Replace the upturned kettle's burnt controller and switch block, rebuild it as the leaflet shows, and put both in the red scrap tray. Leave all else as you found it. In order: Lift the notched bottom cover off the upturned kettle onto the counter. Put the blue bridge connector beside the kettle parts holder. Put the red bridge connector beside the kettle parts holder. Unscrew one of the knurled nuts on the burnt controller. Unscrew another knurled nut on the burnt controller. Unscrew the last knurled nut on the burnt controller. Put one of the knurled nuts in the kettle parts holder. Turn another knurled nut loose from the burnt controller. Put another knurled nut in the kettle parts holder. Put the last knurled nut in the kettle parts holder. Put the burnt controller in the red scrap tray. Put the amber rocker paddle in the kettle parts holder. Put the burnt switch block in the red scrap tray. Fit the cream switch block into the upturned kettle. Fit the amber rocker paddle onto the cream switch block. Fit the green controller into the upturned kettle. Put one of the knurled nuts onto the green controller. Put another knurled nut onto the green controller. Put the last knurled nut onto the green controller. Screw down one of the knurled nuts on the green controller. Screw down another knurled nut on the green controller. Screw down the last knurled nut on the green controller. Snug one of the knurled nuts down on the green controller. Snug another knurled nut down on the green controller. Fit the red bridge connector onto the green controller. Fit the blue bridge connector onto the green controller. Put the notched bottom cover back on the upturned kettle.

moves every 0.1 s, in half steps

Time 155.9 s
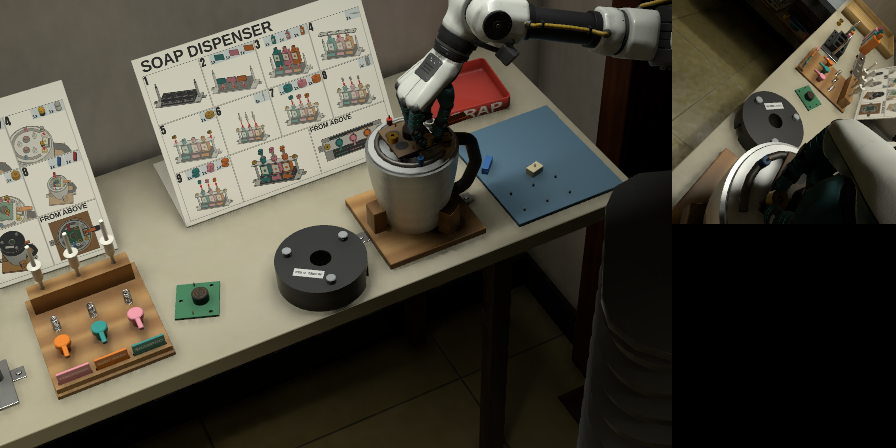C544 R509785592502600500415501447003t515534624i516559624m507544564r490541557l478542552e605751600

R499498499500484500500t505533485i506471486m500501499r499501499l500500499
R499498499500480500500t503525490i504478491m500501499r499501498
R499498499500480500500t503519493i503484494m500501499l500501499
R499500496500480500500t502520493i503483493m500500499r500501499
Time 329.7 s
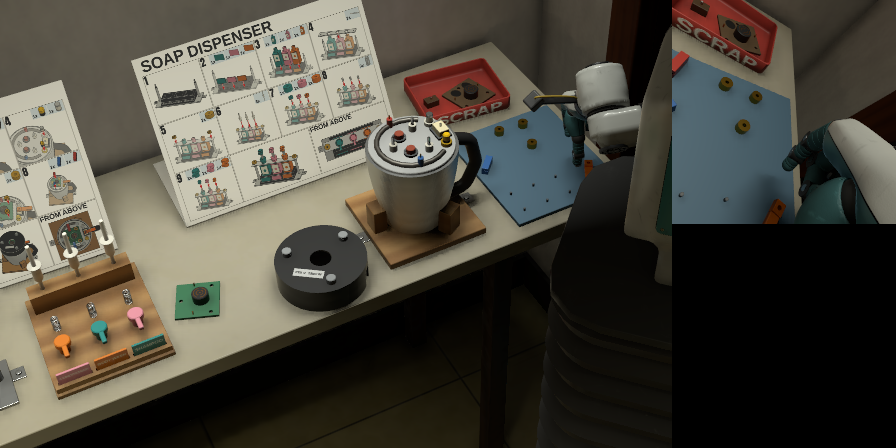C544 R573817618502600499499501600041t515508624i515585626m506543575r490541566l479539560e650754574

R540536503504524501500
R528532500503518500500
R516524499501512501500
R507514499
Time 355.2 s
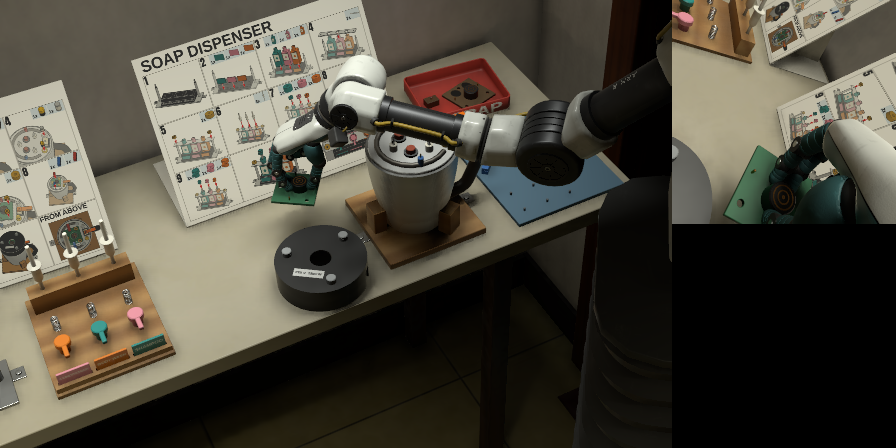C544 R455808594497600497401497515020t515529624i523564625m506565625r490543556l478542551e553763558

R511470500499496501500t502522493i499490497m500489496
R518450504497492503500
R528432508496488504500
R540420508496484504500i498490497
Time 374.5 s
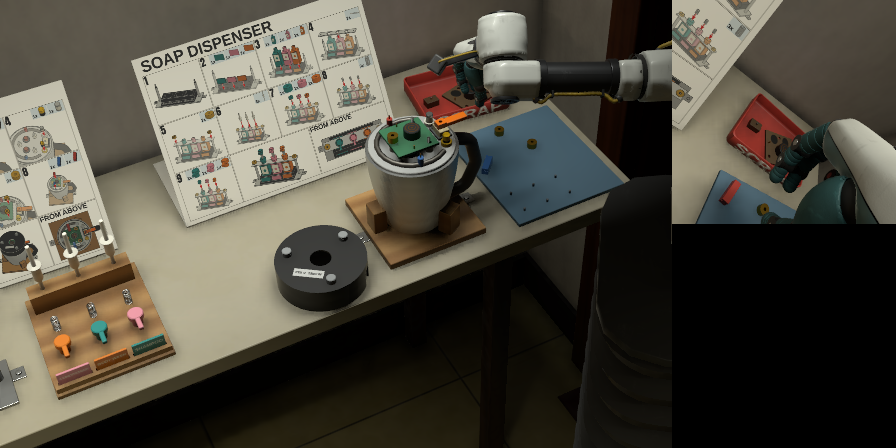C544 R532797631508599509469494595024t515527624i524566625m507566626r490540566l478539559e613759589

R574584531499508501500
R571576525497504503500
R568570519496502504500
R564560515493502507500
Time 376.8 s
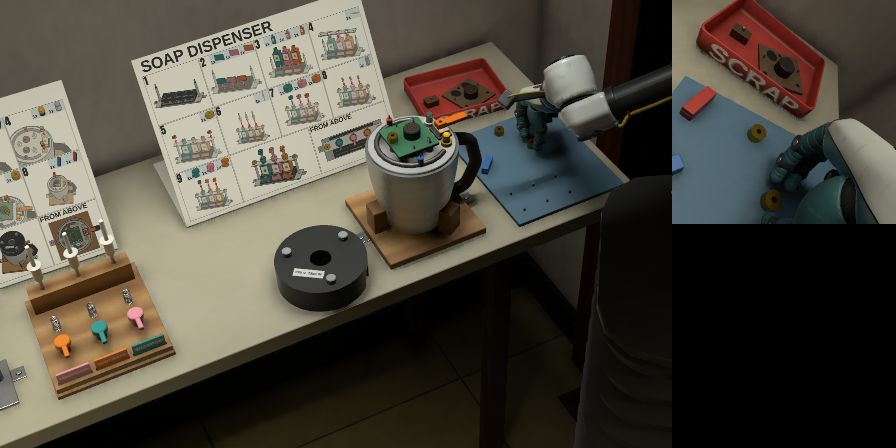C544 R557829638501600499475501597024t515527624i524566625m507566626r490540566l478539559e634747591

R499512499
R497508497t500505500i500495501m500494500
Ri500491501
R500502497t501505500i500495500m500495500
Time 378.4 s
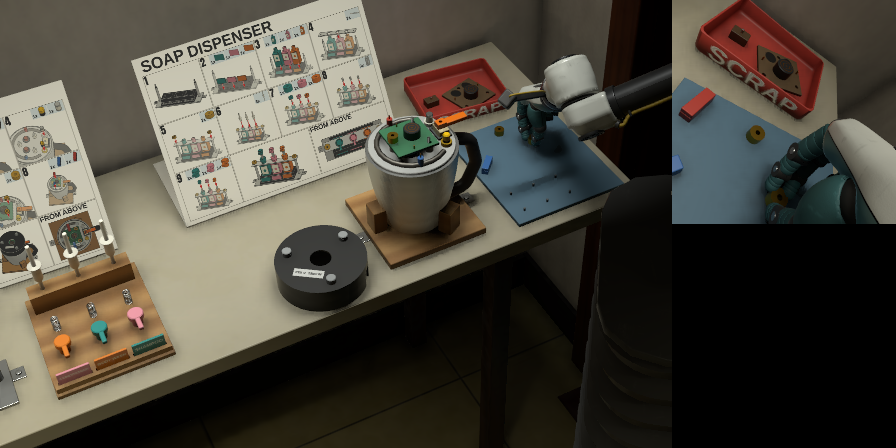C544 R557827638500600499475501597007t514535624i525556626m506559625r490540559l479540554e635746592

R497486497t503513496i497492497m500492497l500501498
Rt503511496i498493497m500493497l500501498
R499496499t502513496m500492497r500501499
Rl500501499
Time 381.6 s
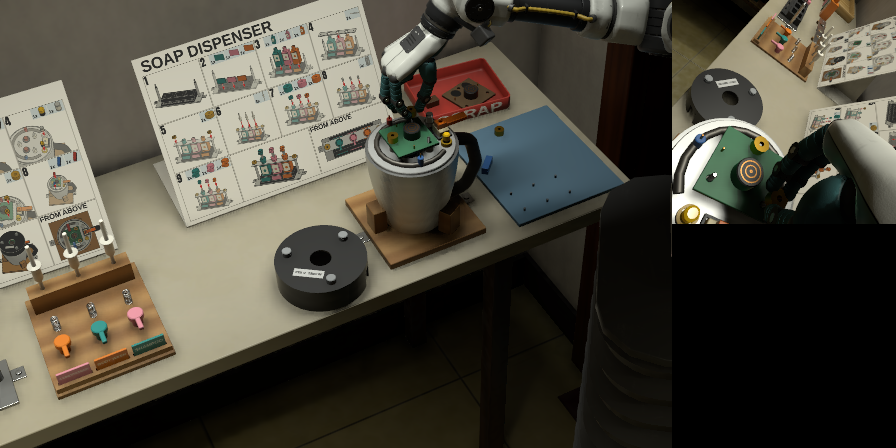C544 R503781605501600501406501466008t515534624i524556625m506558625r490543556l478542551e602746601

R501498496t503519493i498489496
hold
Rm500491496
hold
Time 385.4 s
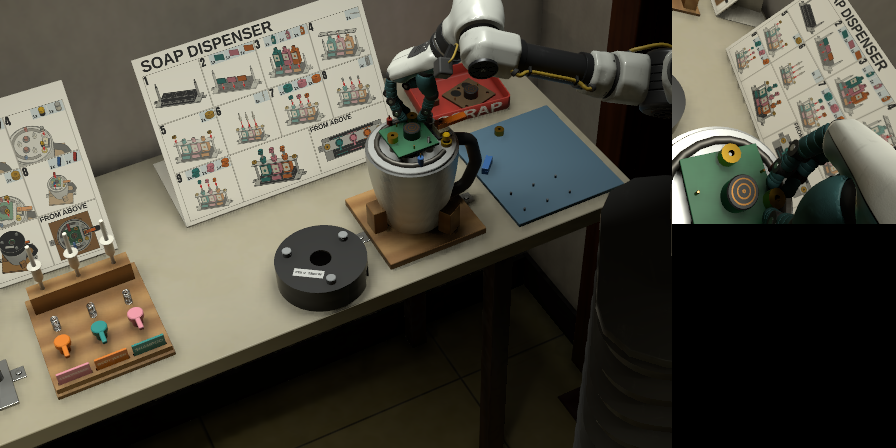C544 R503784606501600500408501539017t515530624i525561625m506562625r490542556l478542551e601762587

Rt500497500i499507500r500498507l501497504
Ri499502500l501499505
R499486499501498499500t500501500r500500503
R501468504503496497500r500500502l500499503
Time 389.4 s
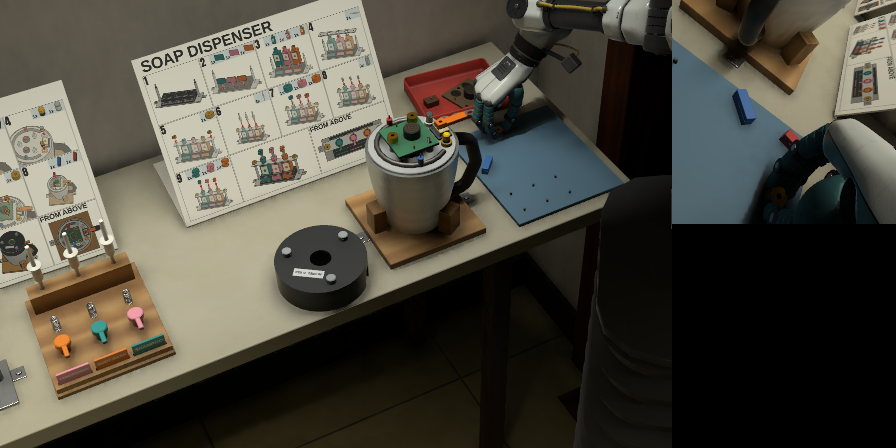C544 R543830648500600501409501458009t515536624i524560625m506559625r490541565l479539558e603746601

Rt503529486m499486492l501500497
R501496496t504532483i496483493m499483491r500500497
R503492494t504533482i496482492m498481490r500500497l501500498
R501488496i496481492l500500498
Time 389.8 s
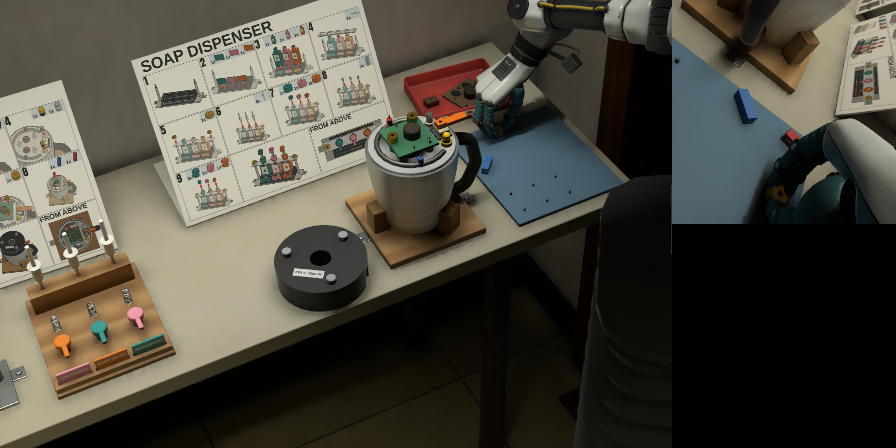C544 R544830648501600501409501458007t515537623i525560625m509560625r490540561l479539555e604745602

R500482497t505532483r500500497l500500498
R500478497t505531484i496483493m495483491l500500498
R500478497t506528486i496486494m495484491r500501497l500501498
R501484496t506525488i496488495m496485492l500501498
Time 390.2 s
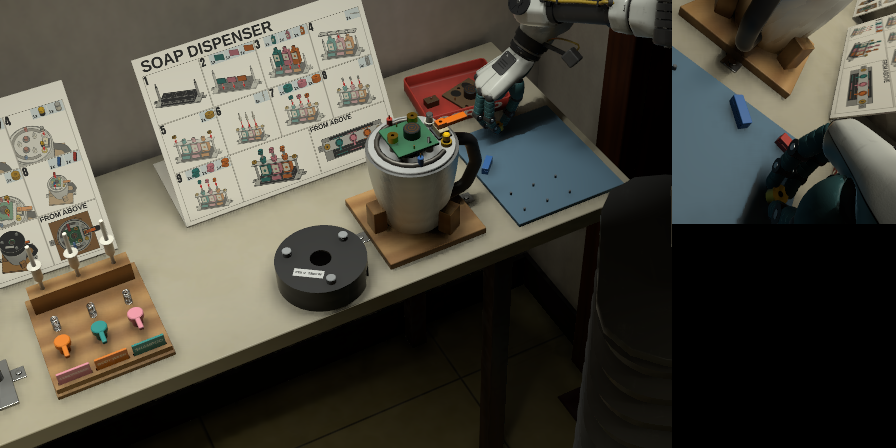C544 R544827648501600501409501458006t513538623i525559624m506560625r490540559l479540553e606743603

Rt506523490
R500494497t506524489i497485494r500501498l500501499
Rt505527487i497482493m501486493
Rt504528486r499501499l500501499
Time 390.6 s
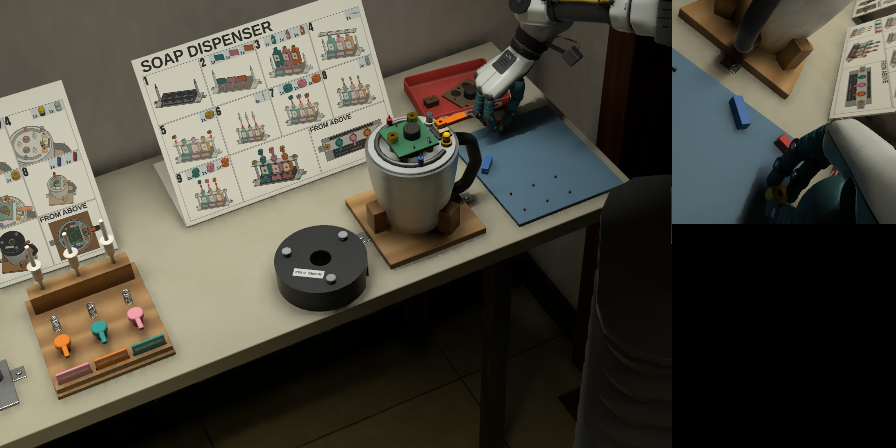C544 R544826648501600501409501458006t516538623i525560625m504557624r490542556l478541551e607743603

Rr499502499
hold
Rt503527487m501487493
R500494494
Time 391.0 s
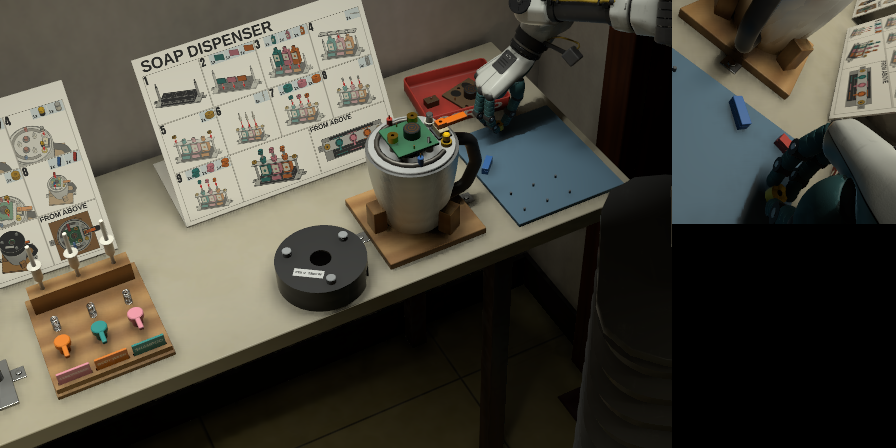C544 R544826648501600501409501458006t516538623i525560625m505557624r490543556l478542551e607743603

Rt502526488
hold
Rt502524489i496483493m499488494
hold
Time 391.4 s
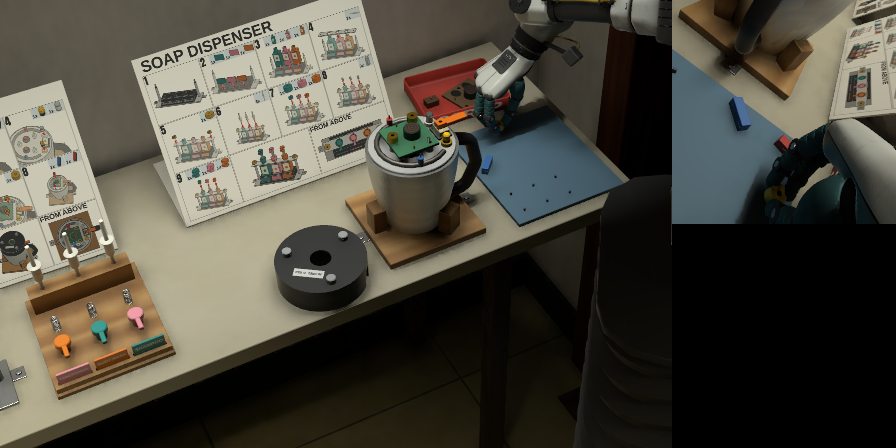C544 R544826648501600501409501458006t516538623i525560625m505557624r490543556l478542551e607742603

R499486493499498499500
R491470486499490499500t502523490i496484494
R483450477497482497500
R474436469497474497500
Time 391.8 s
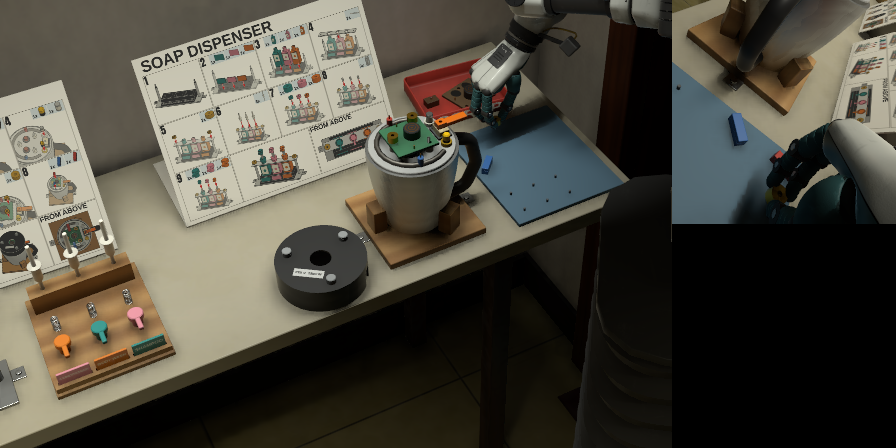C544 R541820645502600500413502450006t515537623i525560625m505557624r490543556l478542551e608740604

R466422461496468496500
R459414451496462496500
R456406442496458496500m501489494
R454402435497456497500t503523490
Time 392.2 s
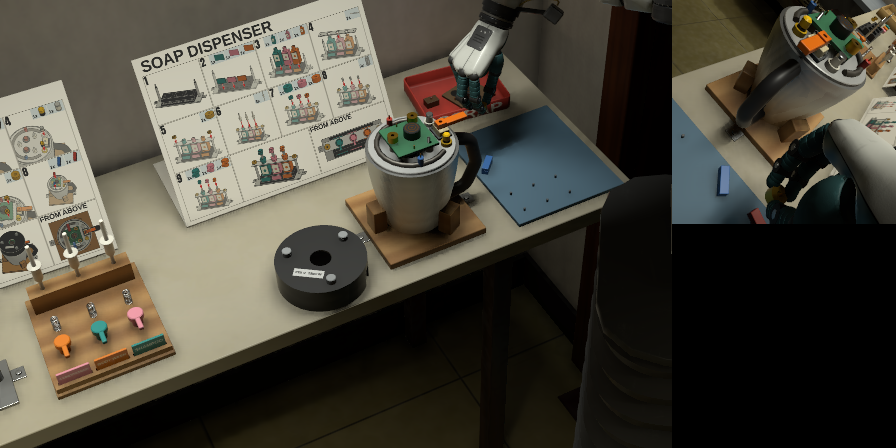C544 R533803635505600498430502429006t515537623i525560625m505557624r490543556l478542551e606736607

R453400431500456497500
R453404428501458499500t502522491i496485494m500489495
R453410422501460499500
R453418417501462501500
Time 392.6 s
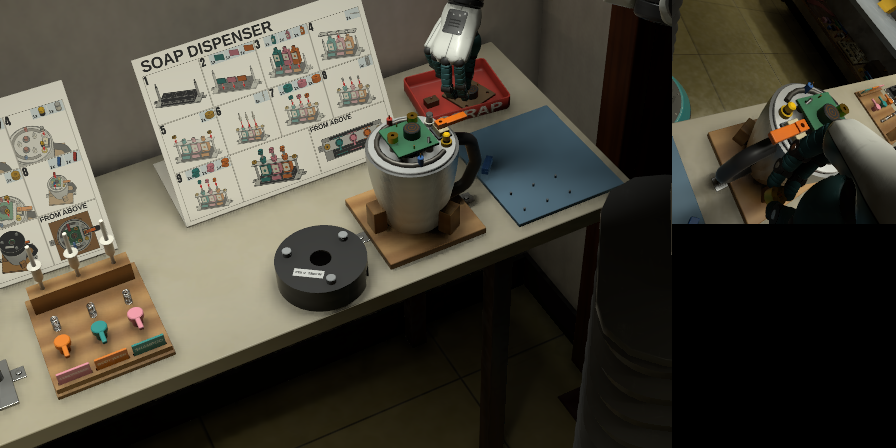C544 R524784621506600501454504411007t515537623i524560625m506558624r490543556l478542551e601735607

R453434414500468503500
R456456414500474503500t502522491i497486494m499490495
R457474418499478504500
R461490425499484504500
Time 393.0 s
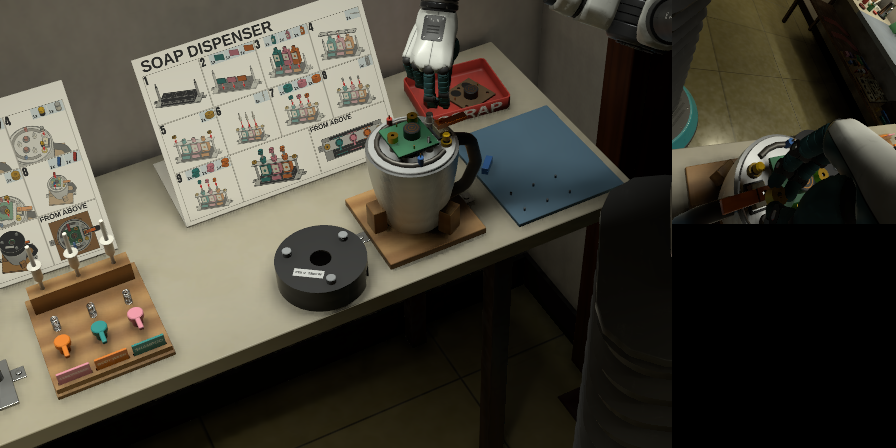C544 R514777604503600502471503404007t514537623i523560625m505557624r490543556l478542551e591743603

R467502434499490504500t503523490i498485494m500489494
R473510445497494503500t503525489i498484494m500488494
R481514459497496503500t503526488i498483493m500488493
R489520475
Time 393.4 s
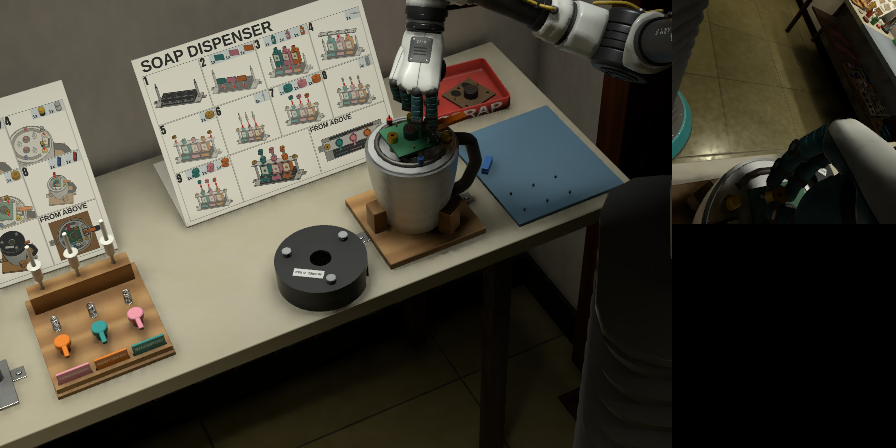C544 R509779594501600501475501403006t514537623i525559625m505557624r490543556l478542551e585750596

R496518484
hold
Rt504524489i495485493
hold
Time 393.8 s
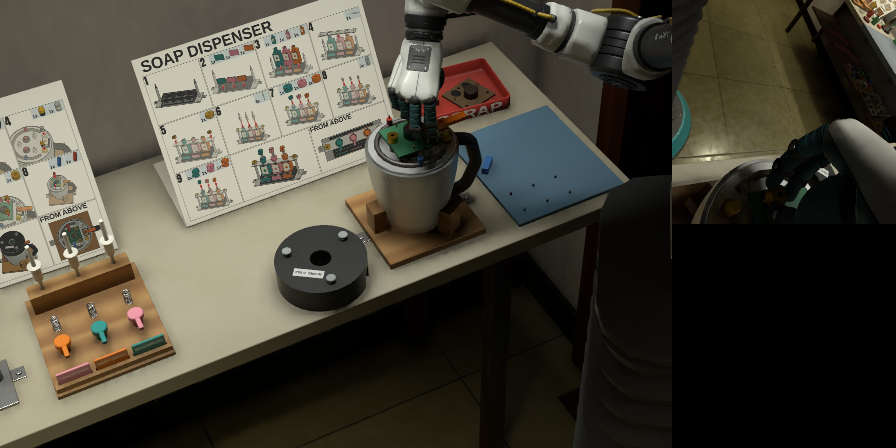C544 R509781593501600501475501403006t514537623i524559625m505558624r490543556l478542551e584752594

hold
hold
R501498499t504526488i497483493m500487493
Rt504527487
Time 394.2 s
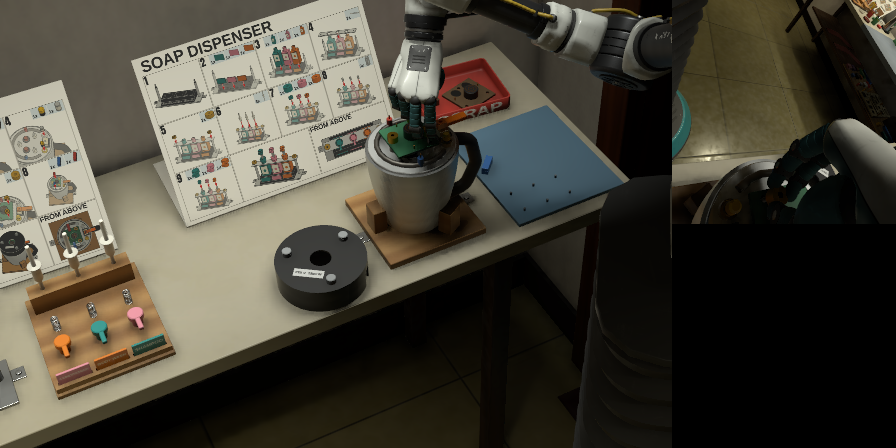C544 R509781593501600501475501403006t514537623i524559625m504557624r490543556l478542551e584752595

hold
R501498499m501486493
hold
hold
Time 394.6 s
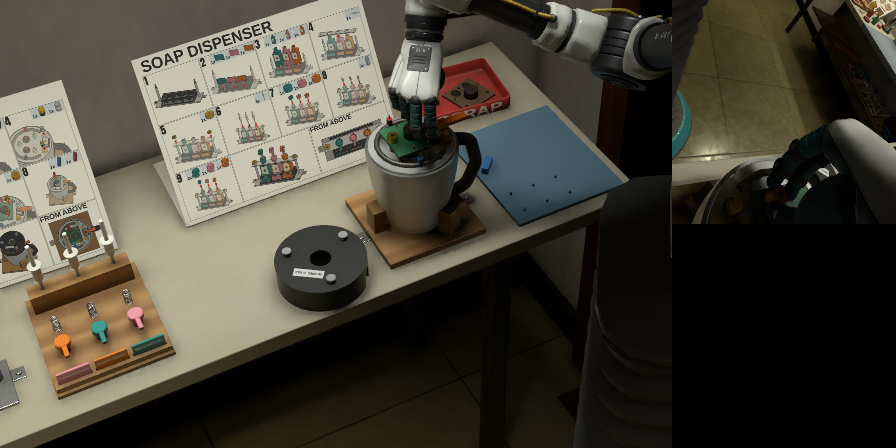C544 R509782594501600501475501403006t514537623i524559625m505558624r490543556l478542551e584752595

Rt505526488
Rt504525489m500487493
R500498494t504524489
R500500494
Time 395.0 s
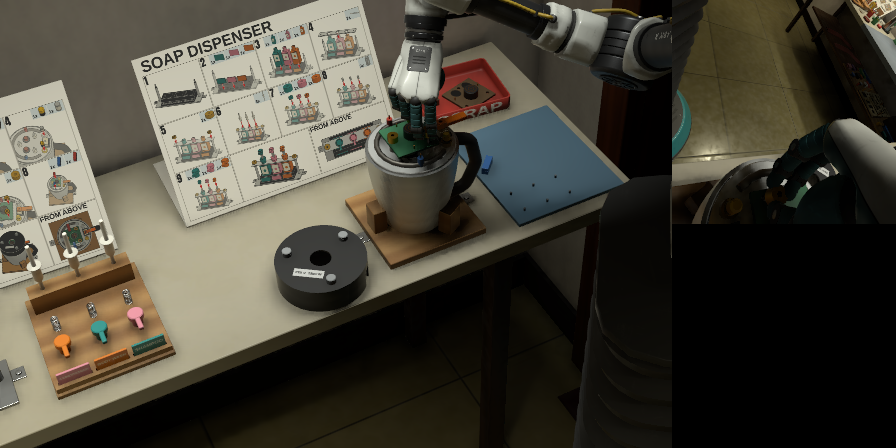C544 R509782593501600501475501403006t514537623i525559625m506558624r490543556l478542551e584752594

R501504496t504523490i496484493m500488494
R503506497
R501506499t504522491m499489494
R500504497m499489494
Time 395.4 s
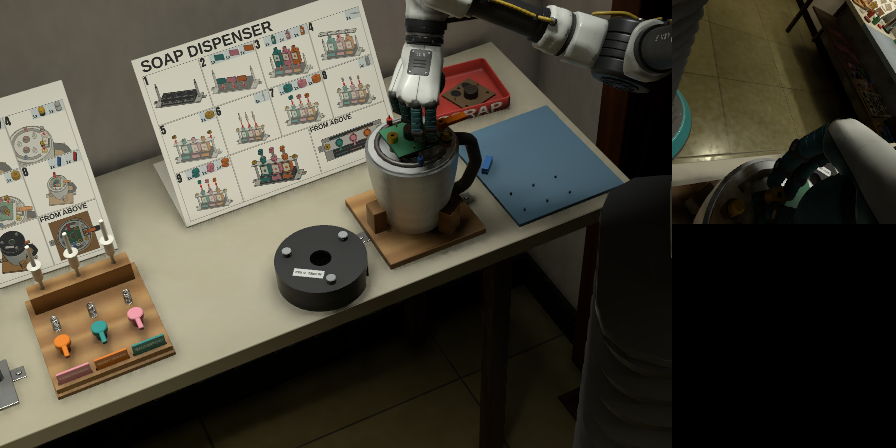C544 R509783593501600501475501403007t514537623i524559625m506558624r490543556l478542551e585753594

hold
Rt504524490m500489494
hold
Rt504526488m500488493
hold
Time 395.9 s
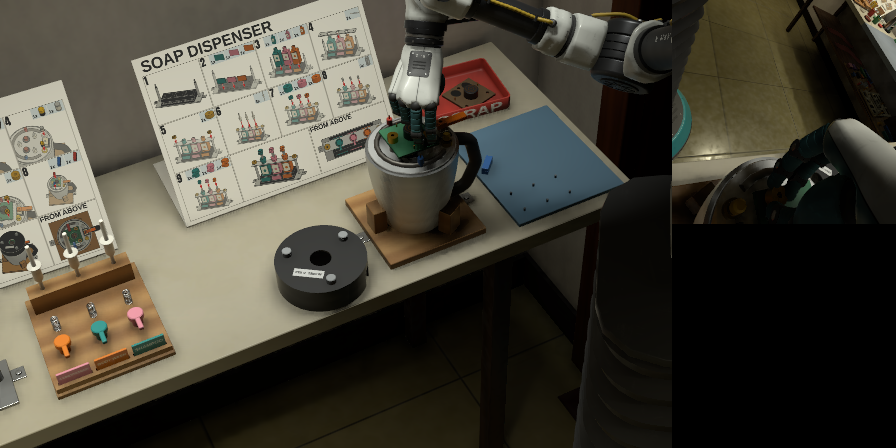C544 R509784593501600501475501403007t514537623i524559625m506558624r490543556l478542551e584753594

R501500499
R501502499
R501504499i497483492
R501502499t504526488i497482492m499487493
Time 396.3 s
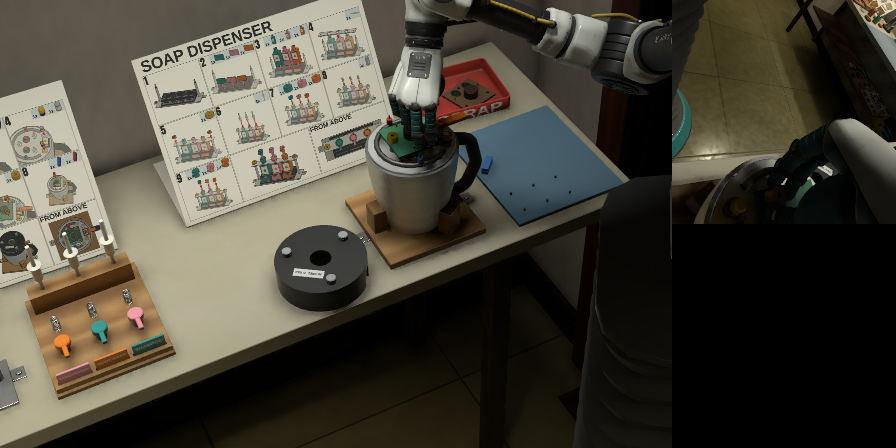C544 R509785593501600501475501403007t515537623i524559625m506558624r490543556l478542551e584754593

R501500499500504500500t504527488
R503500497500516500500t504528487m499486493
R503500497500548500500
R504500499501578499500
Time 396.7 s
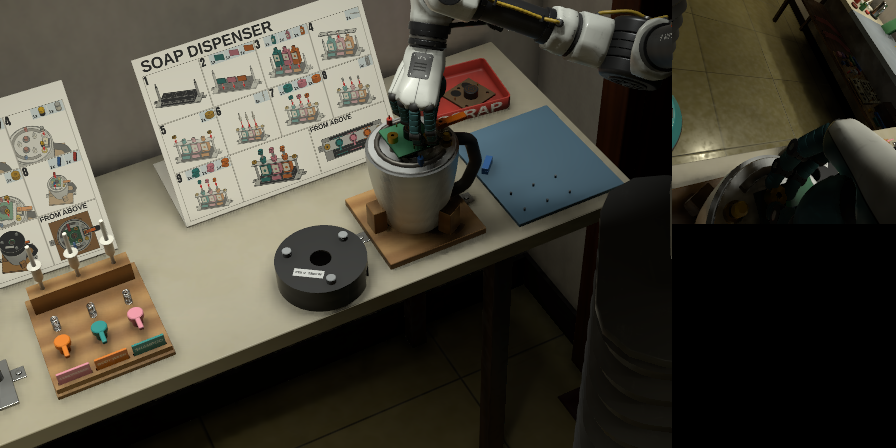C544 R509785593500600500467501406007t514536623i526558624m506558624r490543556l478542551e590752596

R506500500501594499500t505527488m499487494
R506500497500594500500t505525489i495485494m499487494
R504494496500562500500
R501490496500526500500
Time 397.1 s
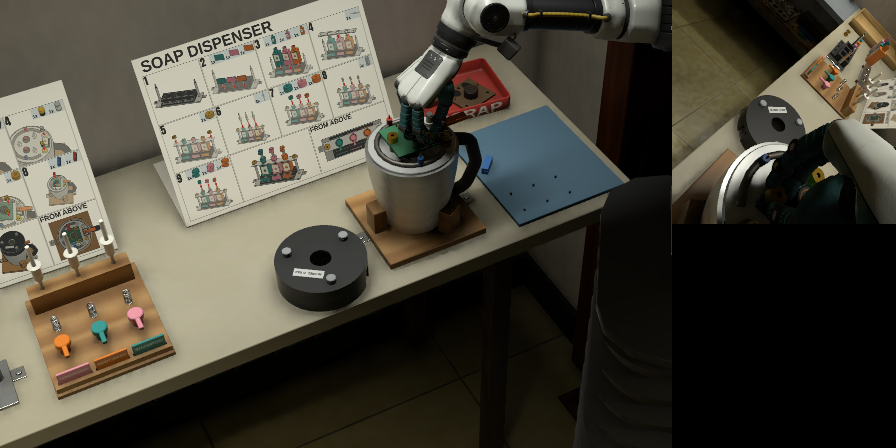C544 R509785593501600500417501444007t514537623i525559625m506559625r490543556l478542551e607744602

R501490496t505523490m499487493
R501490496t505522491m499488494
Rt505521491i496485493
Ri496485494
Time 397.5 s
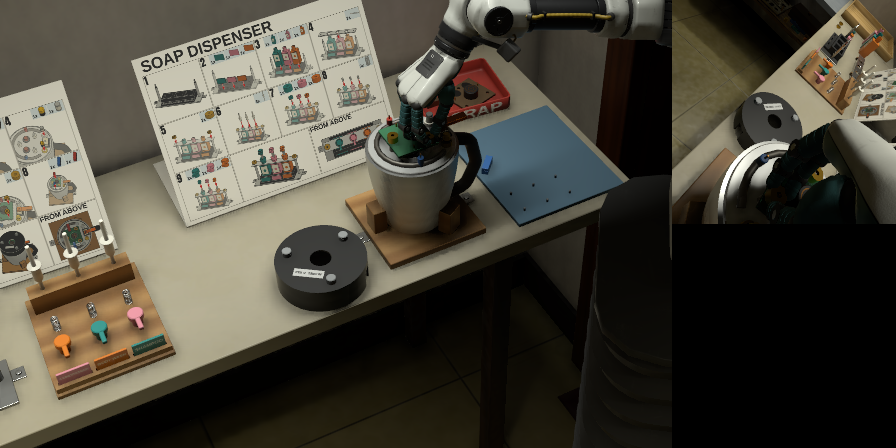C544 R509785593501600500416501446007t514537623i524559625m506558625r490543556l478542551e608743603

hold
R500492497t503512496i498492497m500494497
R500494497t500501500i500499500m500499500
R500496497t499498500i501502500m500502500
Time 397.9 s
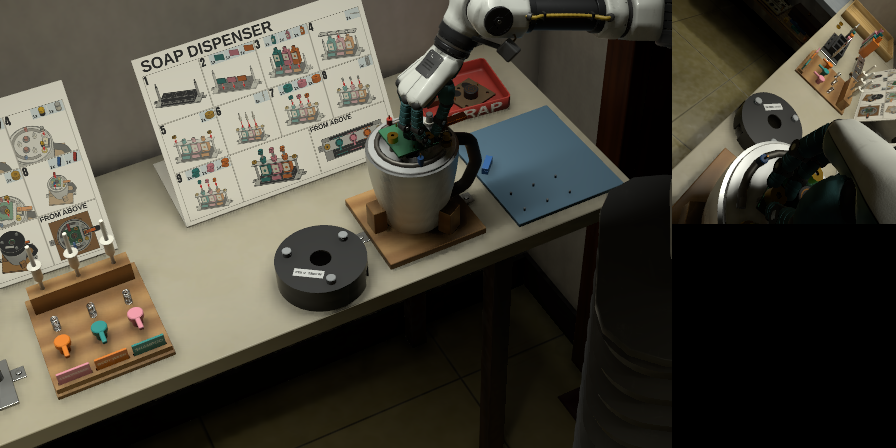C544 R509784593501600500416501446008t514536624i524560625m505558625r490543556l478542551e607743603

Rt500497500i500504500m500505500
Rt500493500i500506500m500507500r500499502l500499501
Rt501493500i499506500m501508500r500498504l500499504
Ri499503500m501504500r501496505l500499503
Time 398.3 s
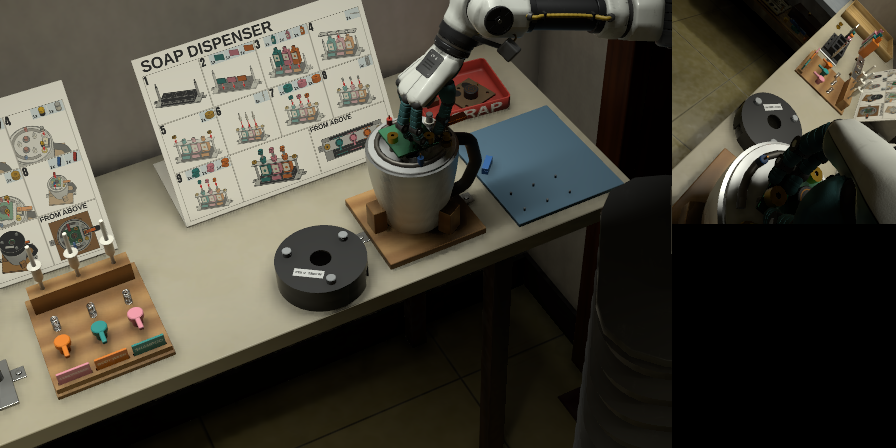C544 R509784593501600500416501446021t514529624i524566625m506565625r490542557l478541552e607743603

Rm501501500r500498506l501499505
Rr500500504
Rr500501503l500500503
R500500497t500500501r500500502l500500502
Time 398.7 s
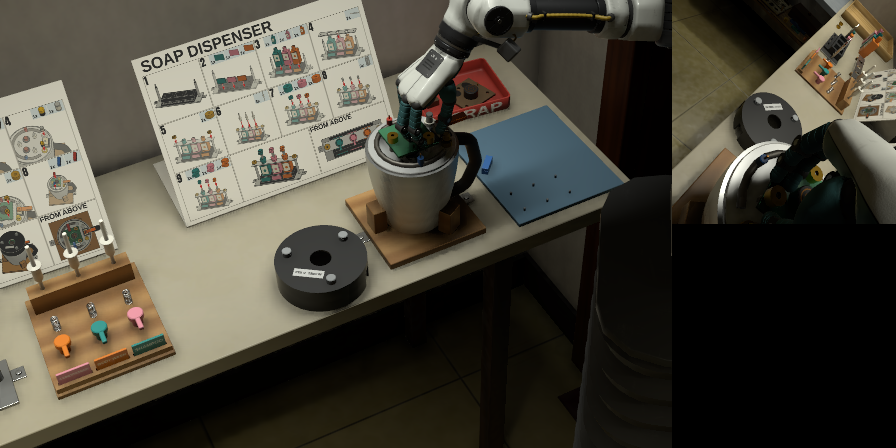C544 R509784593501600500416501446024t515527624i523567625m507566625r490541563l478540557e607743603

Rr500500502
Rr500500502
Rl501500501
hold
R500496497
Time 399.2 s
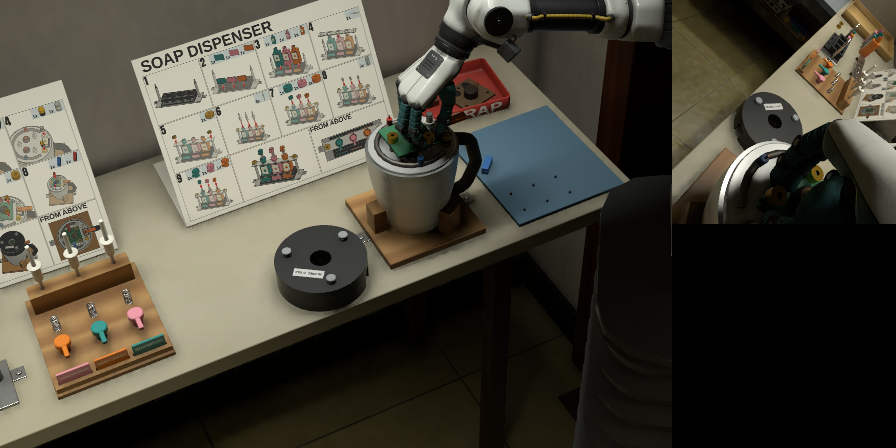C544 R510785593501600500416501446023t515528624i523567625m507566625r490541566l479540559e607744602

R500482497503494500500l500499501
R499466496503486500500t500499500
R497460497506468500500
R499468496507456501500
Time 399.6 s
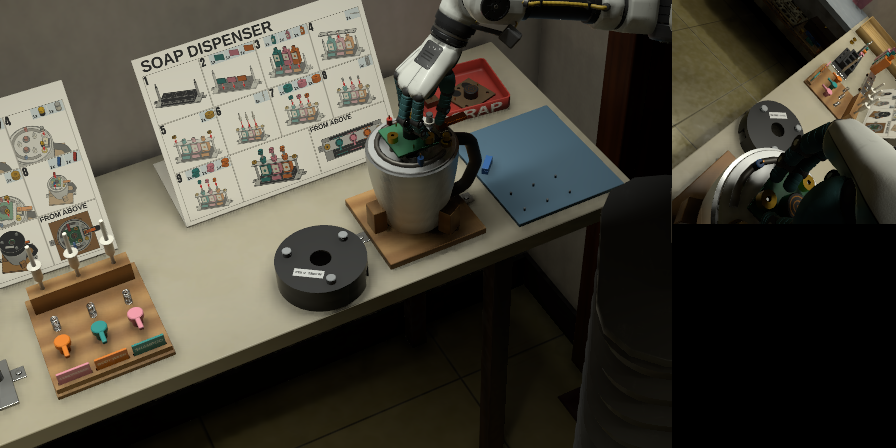C544 R510779593500600503425503434024t515527624i523567625m507566625r490541566l479539560e605742604

R499482496506464503500
hold
hold
hold
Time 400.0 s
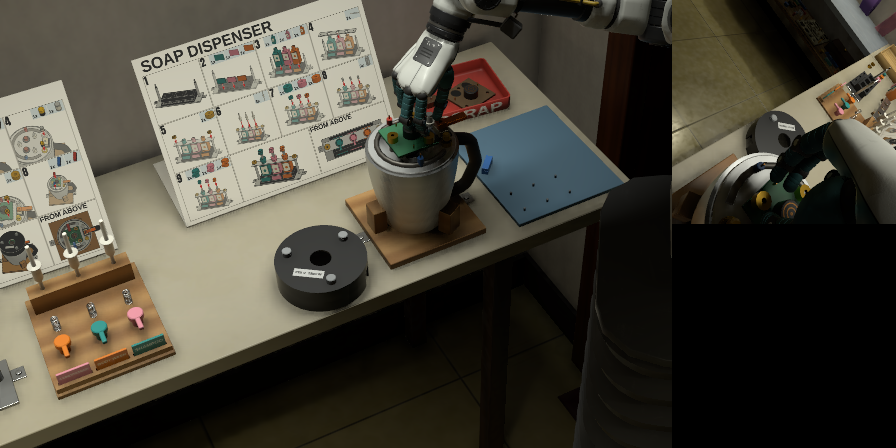C544 R509778593499600505433503426024t515527624i523567625m507566625r490541566l479539560e602743603

Rt500499500i500501501
Rt500492501i499510502m499492495
Rt500479502i497524502m498480479
Rt500468500i496533499m499478462
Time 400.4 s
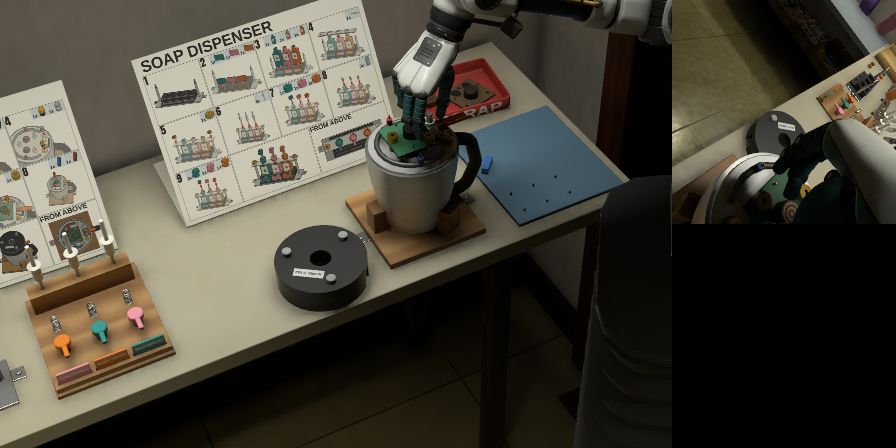C544 R509778593499600505433503426038t515514626i523583628m507552611r490541566l479539560e602743603

Rt500469497i495528496m498487461
Rm501497473
Ri495507498m501499489
Rm501500494
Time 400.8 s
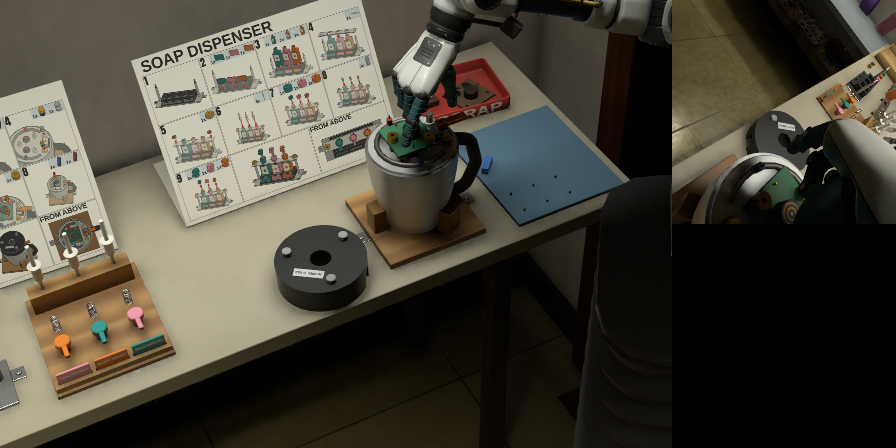C544 R509778593499600505433503426071t515489623i517606624m506543577r490541566l479539560e602743603

hold
hold
hold
hold
R500494497503480500500t501508502i500492502
